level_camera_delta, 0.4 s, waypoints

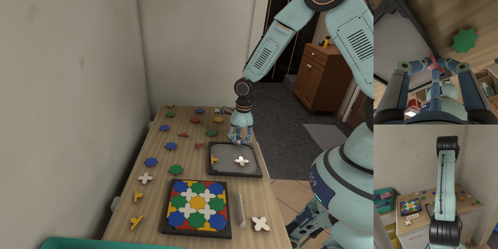R 221 536 737, 0 100 1, 92 -1 39, 15, tips 0 -17 147, 11 6 146, -14 8 146. Base. Camera 591, -1 52 85, 100 1 0

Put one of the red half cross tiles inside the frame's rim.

R500503499500500500486t500503498i495497498m505497497 B500500500
